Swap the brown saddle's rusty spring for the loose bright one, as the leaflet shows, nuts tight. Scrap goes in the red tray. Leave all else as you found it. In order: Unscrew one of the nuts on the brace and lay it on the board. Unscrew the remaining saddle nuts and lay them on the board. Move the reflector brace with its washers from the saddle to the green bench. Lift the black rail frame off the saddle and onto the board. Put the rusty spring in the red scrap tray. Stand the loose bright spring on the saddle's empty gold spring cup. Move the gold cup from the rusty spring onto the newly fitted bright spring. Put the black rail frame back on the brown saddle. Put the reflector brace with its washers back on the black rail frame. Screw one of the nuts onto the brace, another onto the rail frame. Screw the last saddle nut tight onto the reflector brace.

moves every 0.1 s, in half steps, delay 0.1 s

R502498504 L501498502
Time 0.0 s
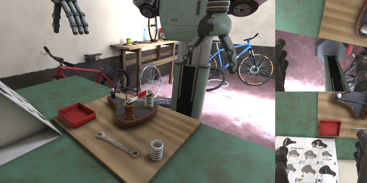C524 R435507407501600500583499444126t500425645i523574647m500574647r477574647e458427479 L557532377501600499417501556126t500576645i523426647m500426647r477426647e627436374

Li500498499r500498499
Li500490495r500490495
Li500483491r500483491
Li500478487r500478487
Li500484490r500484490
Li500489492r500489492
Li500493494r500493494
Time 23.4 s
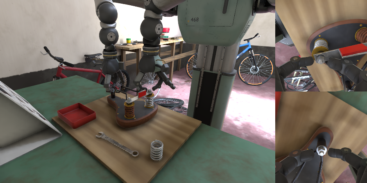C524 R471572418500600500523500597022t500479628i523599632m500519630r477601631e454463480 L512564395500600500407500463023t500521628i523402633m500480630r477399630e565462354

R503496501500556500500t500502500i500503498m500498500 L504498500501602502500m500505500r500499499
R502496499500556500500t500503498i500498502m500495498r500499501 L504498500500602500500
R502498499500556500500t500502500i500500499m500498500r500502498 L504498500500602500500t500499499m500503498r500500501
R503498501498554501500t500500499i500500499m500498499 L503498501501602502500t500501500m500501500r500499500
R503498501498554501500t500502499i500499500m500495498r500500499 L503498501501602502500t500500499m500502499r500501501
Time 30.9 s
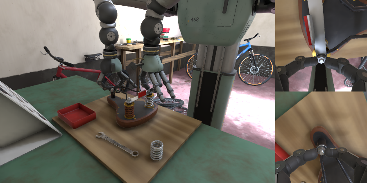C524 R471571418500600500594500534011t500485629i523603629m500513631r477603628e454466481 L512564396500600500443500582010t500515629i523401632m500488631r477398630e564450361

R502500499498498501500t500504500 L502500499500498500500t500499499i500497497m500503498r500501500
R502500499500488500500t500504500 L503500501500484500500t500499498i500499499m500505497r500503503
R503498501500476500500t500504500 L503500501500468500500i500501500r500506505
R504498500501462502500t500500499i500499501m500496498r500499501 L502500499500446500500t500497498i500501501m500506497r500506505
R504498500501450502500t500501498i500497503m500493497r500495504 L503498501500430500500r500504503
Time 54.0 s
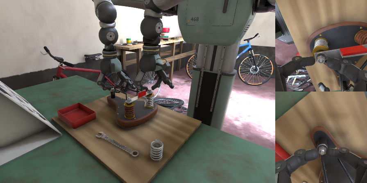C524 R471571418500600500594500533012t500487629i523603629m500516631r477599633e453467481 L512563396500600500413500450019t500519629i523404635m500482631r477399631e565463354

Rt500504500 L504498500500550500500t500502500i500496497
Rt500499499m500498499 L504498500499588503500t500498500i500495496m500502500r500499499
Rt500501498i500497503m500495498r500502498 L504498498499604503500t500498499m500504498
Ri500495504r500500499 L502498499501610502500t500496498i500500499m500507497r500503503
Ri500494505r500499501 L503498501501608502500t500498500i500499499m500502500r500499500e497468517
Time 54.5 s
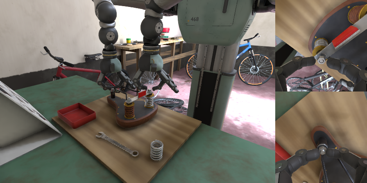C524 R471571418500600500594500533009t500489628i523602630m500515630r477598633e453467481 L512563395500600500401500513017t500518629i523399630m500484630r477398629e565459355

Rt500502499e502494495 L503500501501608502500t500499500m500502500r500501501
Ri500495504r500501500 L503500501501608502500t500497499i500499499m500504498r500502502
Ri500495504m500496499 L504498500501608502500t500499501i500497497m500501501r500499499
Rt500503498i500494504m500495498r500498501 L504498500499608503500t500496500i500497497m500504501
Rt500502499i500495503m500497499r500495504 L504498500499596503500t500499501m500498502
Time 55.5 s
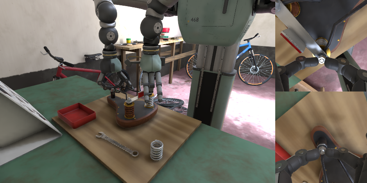C524 R471571418500600500594500533008t500489628i523586641m500514630r477590639e454466481 L512563395500600500493500600008t500515628i523404635m500489629r477401632e564447363

R503500501500478500500r500496502 L503500501500424500500i500499499e500520487
R503500501501464502500i500497501m500496498 L503500501500412500500r500504503
R503500501501450502500t500503499i500497502m500495498r500495502 L502500499500408500500r500505504
R503500501500446500500t500504498i500496502m500494497r500494503 L502500499500408500500i500502501
R501500502500446500500i500496502m500493497r500494503 L502500499499408498500i500503502
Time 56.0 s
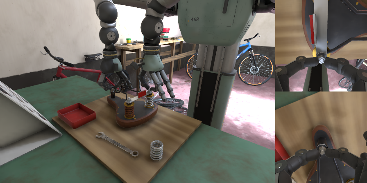C524 R471571418500600500580500561008t500488628i523583642m500514630r477584642e454465480 L512563396500600500429500571008t500514628i523404635m500489630r477407637e564451359

R501500502500446500500t500505497i500496502m500492496 L502500499499408498500i500504503r500501500
R501500502500446500500m500491496r500497502 L502500499500408500500
R501500502500446500500i500498501r500498501e503492492 L502500499500408500500
R501500502501448502500t500505497r500498501 L502500499499414498500t500497499r500501500
R501500502501452502500 L502498499499436498500
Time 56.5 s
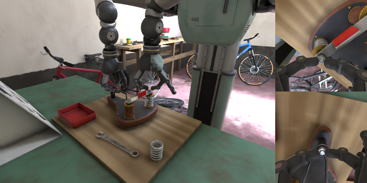C524 R471571418500600500540500592008t500489628i523579645m500514630r477579645e454464480 L512563396500600500400500493008t500514628i523408638m500489630r477409638e565459355

R501500502500460500500t500504498m500494497 L502496499500458500500
R501500502500476500500t500501499m500498499r500501500 L502494499500470500500e502500499
R501500502500490500500t500499500m500501500 L502492499500478500500t500497499m500505498
L503494501500488500500i500502501m500506497r500502502
Rt500499500m500502500 Lt500496498m500508496
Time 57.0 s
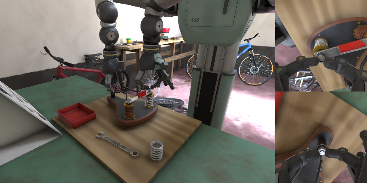C524 R471571418500600500516500599008t500488628i523578645m500514629r477579645e454463480 L512562395500600500408500460007t500513628i523408638m500488630r477410638e565461354

Rt500498500 Lt500495497i500504502r500504503
Rt500496500m500504500 Li500505503m500509496r500506503
Rt500490501i500509495m500505501r500508495 Lt500494496i500506504m500510495r500506503
Rt500492501i500514492m500504501r500516490 Li500507504r500506503
Ri500514492m500502501r500517489 Lt500493496r500505503
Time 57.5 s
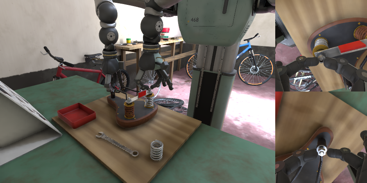C524 R471571418500600500516500599018t500483629i523582643m500518630r477582643e454463480 L512562396500600500409500459007t500514629i523415642m500489630r477416642e565461354

Ri500513492r500513491 Lt500494497m500509495r500505502
Rt500499500i500510493r500510493 L502488499t500495498i500503501m500507497
Ri500509493r500507495 L503478501t500496498i500503501m500506497r500502501
Ri500506495r500505496 L509470500500496500500t500497498i500501500m500505498r500499500
Ri500504496 L520468499502492499500i500498499m500504498r500496498e513476494
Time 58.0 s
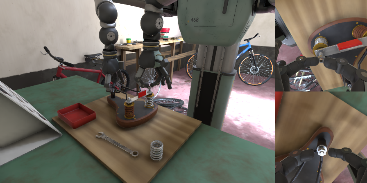C524 R471571418500600500516500599023t500479629i523599632m500520631r477602630e454463480 L512559396500600500409500459007t500513629i523421644m500489631r477422645e566460354

L544478494503482496500t500498498i500494497r500494497e525470483
Rr500502498 L572492491505468493500i500493496m500503498r500493496e538484468
L582510490506462490500t500498499i500492496r500492496
Ri500500501 L580524489506462490500i500493496r500493496
L559550493505472493500i500494497m500503499r500494497
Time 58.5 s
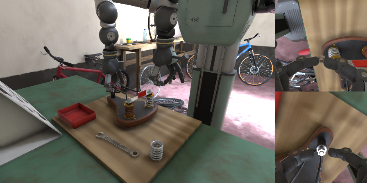C524 R471571418500600500516500599023t500479629i523602629m500520631r477601631e454463480 L527557394504600505422506438007t500513629i523413640m500489631r477413640e574456347

Ri500501500 L537576497502484495500i500496497r500496497
L518594500501492497500i500497498m500502499r500496498
L505598502t500499499i500498498
L503588501i500498498r500498499
L502570499i500498499r500497498
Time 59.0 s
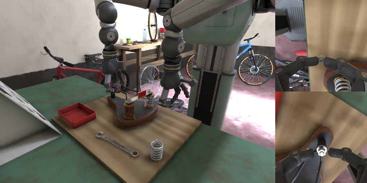C524 R471571418500600500516500599023t500479629i523602629m500520631r477601631e454463480 L534580393507599507430510430007t500513629i523408637m500489631r477406636e575472343

L502548499i500498499r500496497
L503532501
L503516501
hold
hold
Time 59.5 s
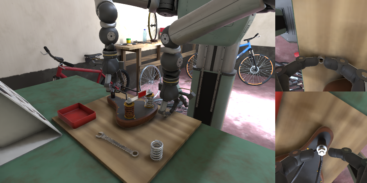C524 R471571418500600500516500599023t500479629i523602629m500520631r477601631e454463480 L534590393507600507430510430008t500513628i523406636m500488630r477402634e574480344

R503498501500522500500 Lt500498500m500504499
R503498501500546500500t500502500m500498500r500502498 L502500499t500498499
R501498502500554500500e500504496 Lt500499500m500502500
R501498502500556500500t500502499i500499500m500496498r500501499 L503500501500498500500t500501500m500499500
R502498499500554500500t500501500i500500499m500499500r500502498
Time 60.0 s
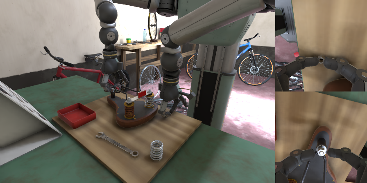C524 R471571418500600500547500588021t500480629i523602629m500518631r477600631e454464480 L534589393507600507430510430008t500513628i523406636m500488630r477402633e574480344

R503498501500554500500 Lt500502500
R504498500500556500500t500502499i500502498m500497499r500502498 L503498501500502500500t500502500m500498500
R504498500500556500500t500501500i500504497m500499500r500503497 L503496501t500504500m500496500
R503498501501556502500t500504500m500496500e500500496 L503484501t500506500i500497498m500493500r500499499
R503498501501552502500t500504501m500496501r500503497 L504466500i500495496r500497497
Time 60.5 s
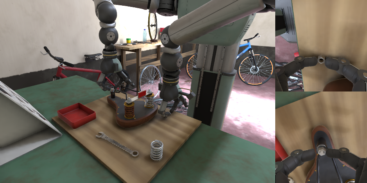C524 R471571418500600500585500553017t500481628i523600632m500516630r477599632e454466481 L534589393507600507430510430013t500516628i523405636m500485630r477402633e573480344

R504496498500534500500 L504436498i500494495r500496497
R502496499498516501500t500504500m500501500 L502414499500504500500t500502501i500495496
R502498499498506501500t500504500 L495404498501514502500i500496497
Rt500504500 L486404494502528504500t500498501m500501501r500497497
R503498501500492500500t500504500 L474416488502554504500t500497500m500501500
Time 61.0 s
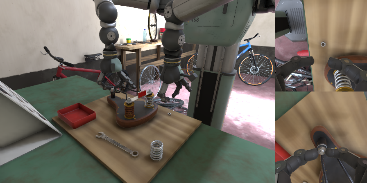C524 R471571418500600500594500533011t500486629i523602629m500515631r477599632e454466481 L533569393506600507424509435023t500521629i523398630m500480630r477399631e576469342

R503498501500480500500t500504500 L462432483501578506500t500495498i500502501m500505498r500502501
R503500501500464500500t500500499m500499499 L454454480502590508500t500499500i500500499m500502500r500499499
R503500501502450499500t500502498i500498502m500495498r500502498 L450472480504594509500t500499499i500500499m500503499r500500501
R504498500503446501500t500501498i500496504r500500499 L450488480502596508500t500501501i500497497m500500501r500498499e478468531
R504498500501446502500i500495504r500499501 L448496477502600508500i500498498e475470535
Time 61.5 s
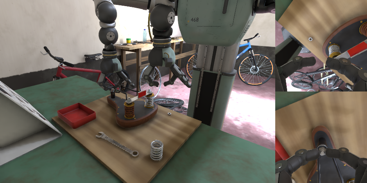C524 R471571418500600501580499560009t500488629i523602630m500515630r477598633e454466481 L521556388505600505400505506016t500518628i523402633m500484630r477397629e575454347

R503498501500446500500 L451498478502598508500i500495496e475476535
R503500501500446500500i500497503r500500499 L449500479502598508500
R503500501500446500500t500503498i500495504r500499500e502490495 L450500480500598509500
R503500501500446500500i500494504m500495498r500499501 L449498479500600509500
R501500502500452500500t500504498m500494498r500493504 L451498478499598507500
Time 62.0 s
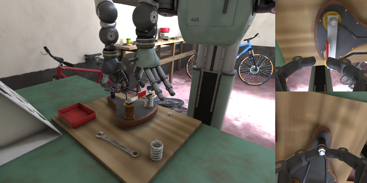C524 R471571418500600500541500591009t500488629i523595635m500514630r477595635e454464480 L506556382503600502444499583017t500518629i523399631m500483630r477398629e568448357

R501500502500458500500t500503498i500498501m500495498r500495504 L451498478498598505500
R501500502500474500500t500501499i500502499m500498499r500498501 L455500482498588505500
R501500502501490502500t500499500i500503498m500501500r500504497 L462502486500576504500
R501500502501498502500i500503498 L477510489499552503500
Rt500499500m500502500 L490516494499524503500
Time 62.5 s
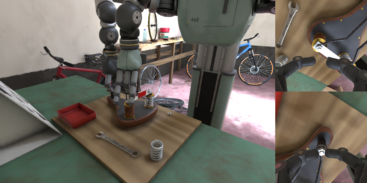C524 R471571418500600500515500599009t500487629i523594636m500514629r477593636e454463479 L493556376501600501521499598017t500518629i523398630m500483630r477398629e561445368

Rt500498500m500502500 L499514498499508503500
Rt500496500m500504500
Rt500492500i500503498m500505500r500503498 L505498502500500500500
Ri500505496m500503501r500505496
Rt500495500i500506495r500506496 L503498501
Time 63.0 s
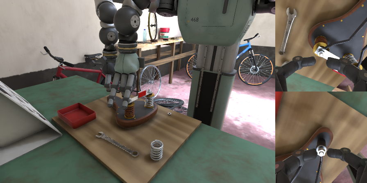C524 R471571418500600500515500599018t500482629i523597634m500518630r477596634e454463479 L493558376500600500528500596017t500518629i523398630m500483630r477398629e560446369

R503498501500504500500r500505496 L503500501
R504498500500522500500i500503497 L503510501500498500500
R504496498500544500500t500503500i500502498m500499500 L504520503500496500500t500498500m500501500
R502496499498554501500t500502500m500498500 L503524501t500495500m500505500e494528492
R503498501498556501500t500504499i500500501m500495498r500499501 L504520498e496530487
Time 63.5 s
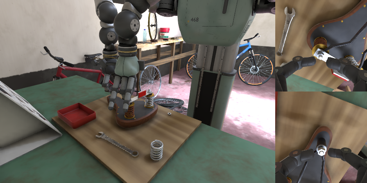C524 R471571418500600501537500593021t500480628i523602630m500519630r477602629e454463479 L492562376500600500526500596016t500518629i523398630m500484630r477398629e559448369

R503498501500556500500t500501500i500501499m500499500r500500499 L504512500t500496500m500505500e497524490
R502498499500554500500 L503502501498498501500t500496500m500505500e499516494
R503498501500554500500t500504498i500498501m500493497r500499501 Lt500499500m500500501e497510499
R503498501500556500500t500500501i500502498m500499501r500501499 L503500501500498500500t500499498i500501500m500505497r500501501
R503498501500554500500t500503501m500496501e499504498 Li500501501r500502502
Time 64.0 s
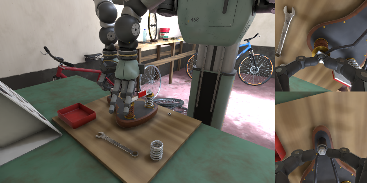C524 R471571418500600501578500562014t500483628i523598633m500515629r477602629e454465480 L493564376500600500525500597008t500513629i523398630m500488631r477398629e559452367

R502498499498552501500t500503502m500502502 L503500501t500497498i500502501m500507497r500503502
R504498498498536501500t500504501 L504500503501498502500m500506498r500503502
R502500499500516500500t500504500 Lt500497499i500501500
R503500501500506500500t500505500 Li500503502r500503503
R503498501500500500500 L503500501500496500500
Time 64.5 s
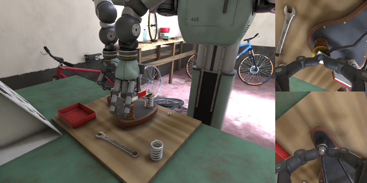C524 R471571418500600500594500533012t500487629i523599632m500516631r477598633e454466481 L493564376500600500524500597007t500513628i523402632m500488630r477401632e559453366

R503498501500490500500t500501500 L503500501500484500500r500503503
R503498501500480500500t500501497i500502498m500494497r500504497 L504500503500468500500r500501500
R504498500500464500500i500500499r500502498 L503500501500440500500i500502502m500507497r500499499
R504498500500452500500t500502498i500499500r500501499e503490492 L503500501502416499500
R503498501501446502500r500499501 L504500503501404497500t500495498i500503502m500509496r500498498
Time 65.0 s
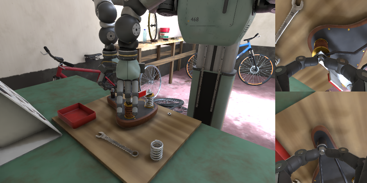C524 R471571418500600500586500551009t500488628i523598634m500514630r477600632e454466481 L492564376499600500491500600008t500514629i523405635m500488631r477405636e559454365

R503498501501446502500t500503499i500501499m500495498r500495504 L504500503501402497500t500495497i500503502m500510494
R503498501500446500500i500502499m500494498 L504500503500400500500
R501498502500446500500t500504498m500493497r500497502 L504500503500400500500t500494496i500502502m500512493r500498498
R501498502500446500500i500502498r500498502 L503500505502402499500
R501500502500446500500t500505497m500492496r500497502 L502500504502404499500t500493496i500503502m500512493r500497498
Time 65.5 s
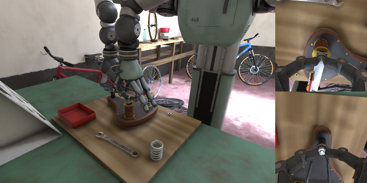C524 R471571418500600500550500587009t500488628i523596635m500514630r477595635e454464480 L493564376500600500416500554007t500513629i523408637m500489630r477408638e560462360

R501500502500452500500t500506497i500498501m500491495e504488489 L500500504499412498500i500502501m500513493r500497498
R501500502501458502500t500504498i500498502m500493497r500499501 L500500504499424498500t500494497i500501500m500510495r500498498
R501500502501474502500t500501499i500499501m500497499r500502499 L500500504500452500500t500498499i500498499m500504498r500501500e498508501
R503500501500490500500t500499500i500501499m500501500 L501500502500478500500t500501500m500501500r500502501
Rr500501499 Lm500499500r500500501
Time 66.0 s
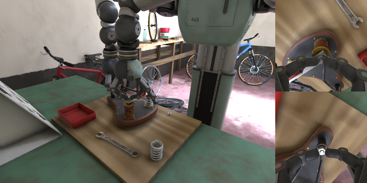C524 R471571418500600500516500599009t500487628i523595636m500514630r477594636e454462479 L493564376500600500400500493007t500513629i523409638m500488630r477408637e560468359

R500500500500500500500t500499500i500504497m500502500 Lt500502500m500499500r500498499
Rt500498500i500504497 Lt500502500m500499500r500500501
Rt500496500m500504500 Lt500504500m500497500
R504496500t500493500i500503497m500505500 Lt500506500i500497498m500493500r500498498
Ri500504496m500503500 Lt500506500i500493495m500492500r500493495
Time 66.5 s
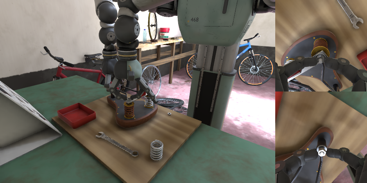C524 R471571418500600500516500599015t500485628i523596635m500517630r477592638e454462479 L492564376500600500400500491013t500516629i523408638m500486630r477408638e560468359

Ri500505495r500511491 Li500493494m500495500r500491493
Ri500505496 L504498500501502502500r500492494
R503498501500518500500t500498501i500504497r500509492 L504498500501538502500i500496497m500501500
R504498500500542500500t500502501r500505495 L504498500501582502500t500497501i500494494m500500501r500497497
R503498501500554500500t500504501m500496501 L504498500498604501500t500496501m500504501e492466520
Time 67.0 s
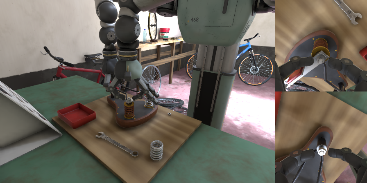C524 R471571418500600500525500597022t500480628i523602629m500519630r477600632e454462480 L493564376500600500401500512023t500521628i523404635m500480630r477399631e560467359

R503498501500554500500t500502500m500498500r500503497 L504498500498608501500m500504500
R503498501500554500500m500500501 L503496501501612502500t500500499m500502499
R503498501500554500500t500501500m500498500r500504496 L504498500501610502500t500498498i500497497m500504497r500499499
R502498499498556501500t500501499m500497499 L506498499499610503500t500499500i500495496m500502500r500497497
R503498501498556501500t500499500m500499500 L504498500499612503500t500499500i500496496m500503500r500497497e495490512
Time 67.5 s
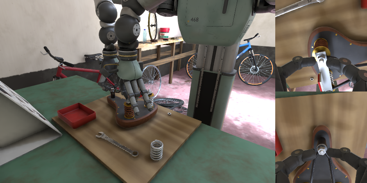C524 R471571418500600500570500572017t500482629i523603629m500517631r477598633e454464480 L493564376500600500459500591016t500518628i523402634m500484629r477401632e560458363

R504498503500554500500t500503500m500497500 L503498501501610502500t500501501i500495496m500499502
R503498501500554500500t500504500m500495500 L503500501500608500500t500498500m500502501
R502498499500540500500m500495500 L504498500498576501500t500496500m500504500
R503498501500520500500t500504500m500500499e501498493 L505498502501534502500t500495500m500505500
Rt500504500m500501500 L503498501501510502500m500505500
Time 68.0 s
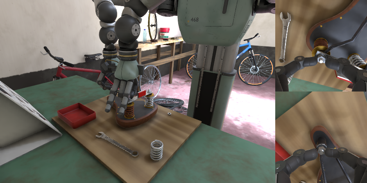C524 R471571418500600500594500535011t500485629i523603629m500514631r477598633e453467481 L493564376500600500542500591011t500515629i523399631m500487631r477401633e559452367

R501500497500502500500 L502500499500502500500t500496500m500499500
R502500499500494500500t500504500 L503500501500486500500t500501500m500501500
R503500501500482500500t500499499m500498499 L503500501500466500500t500498498i500500499m500505497r500497497
R503500501500466500500t500501498i500498502m500494497r500503498 L502500499500436500500i500502502m500507497r500499499
R504500500501454502500i500496503r500501499 L502500499502408499500i500503503r500501500
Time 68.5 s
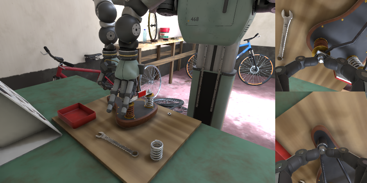C524 R471571418500600500591500542009t500488629i523603629m500515630r477598633e454466481 L493564376500600500528500596008t500514629i523400631m500488631r477402633e559452366

R503498501501448502500i500495504r500499500 L503500501501394497500t500497498i500503502r500501501
R503498501500444500500t500502499i500496504m500494498r500498502 L503500501499392498500t500496498i500503502m500507497r500501501
R501498502500444500500t500503499i500494505r500494504e503490496 L503500501499392498500t500495497i500504503r500501501
R501498502500446500500t500503498i500494505m500493497r500494505 L502498499500392500500i500507505m500508496r500502501
R502500499502448499500t500504498i500494505m500492496r500494505 L502500499500392500500t500494497m500509495r500503502
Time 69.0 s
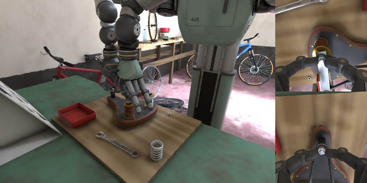C524 R471571418500600500560500580009t500487628i523596635m500514630r477595635e454464481 L493564376500600500436500577008t500514629i523405635m500488630r477405636e560460361

R502500499500446500500t500505498m500491496r500493504 L500500500502392499500i500507504m500510495r500503502
R502500499501450502500t500505497r500496503 L500500500502402499500t500493497i500506504r500506504
R500500500501456502500t500505498r500499501 L502500499501414497500t500495497i500505503m500509496e496512502
R500500500500472500500t500502499i500501499m500496498r500504497 L502500499499442498500t500498499i500499500m500504498r500501501
R501500502500488500500t500499500m500500499 Lt500501500i500497498m500500499r500496498
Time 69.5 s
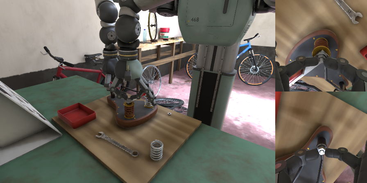C524 R471571418500600500519500598009t500487628i523590639m500514630r477588640e454463480 L493564376500600500400500498008t500514629i523414641m500488631r477412640e561467359

R501500502500514500500m500501500 L502500499501528502500m500499500e498488505
R503500501500540500500t500500499i500503498m500500501 L502500499501580502500m500501500
R503498501500554500500t500499500m500501501e499502498 L503498501499606503500m500500501r500497498
R503498501500556500500m500501500r500504497 L504498503499610503500t500502500m500499500
R502498499498554501500 L503498501498610501500t500503500m500498500
